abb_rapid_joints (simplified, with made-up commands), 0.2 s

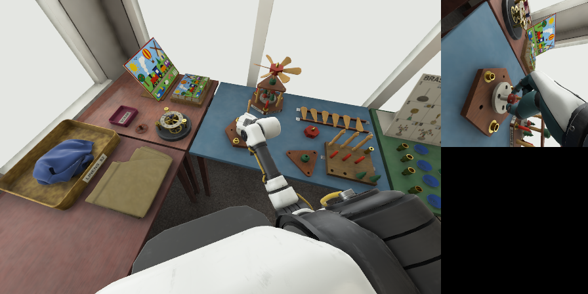R joints 5 13 100 15 -56 -51, 517 -320 94, 38 -43 -82, 75 66 0, 13, tips 16 27 124, 16 64 126, 7 45 63, -10 42 56, -22 42 51. Torso joints 442. Base. Camera 59 -27 732, 52 -18 -83, -32 -95 0
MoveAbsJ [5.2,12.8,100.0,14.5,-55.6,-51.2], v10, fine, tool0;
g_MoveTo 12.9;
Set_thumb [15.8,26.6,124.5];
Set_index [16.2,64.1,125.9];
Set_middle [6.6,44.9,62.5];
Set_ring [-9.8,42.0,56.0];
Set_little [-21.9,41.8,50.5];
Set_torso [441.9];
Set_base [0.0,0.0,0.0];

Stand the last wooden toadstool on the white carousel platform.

MoveAbsJ [6.2,13.4,98.3,16.9,-55.0,-52.9], v50, fine, tool0;
g_MoveTo 0.0;
Set_thumb [18.0,39.7,121.4];
Set_index [17.3,51.6,121.2];
Set_middle [6.6,44.9,62.4];
Set_ring [-10.8,43.0,56.0];
Set_little [-21.3,41.5,50.8];
Set_base [-0.1,-0.1,0.0];
